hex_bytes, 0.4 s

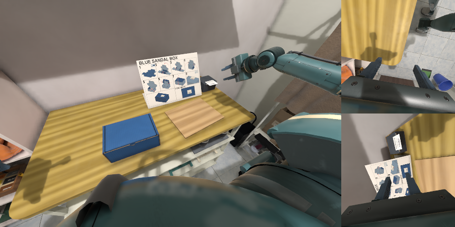R 291 280 576, -31 64 70, 27 77 -58, 40. L -460 337 75, 0 100 0, 40 0 -92, 86. Base. Head -25 45. Camera 523, 0 71 71, 100 0 0

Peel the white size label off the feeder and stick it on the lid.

800800800800800800A3F80080080080080080038780066F7FE800800
